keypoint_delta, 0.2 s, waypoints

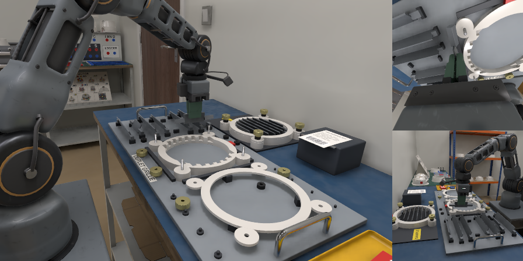R 1 235 774, 2 100 2, 38 1 -92, 2. Base. Camera 1129, 1 35 94, 100 -3 0

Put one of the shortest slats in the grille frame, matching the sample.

R507501473527497508512498514 B500500500
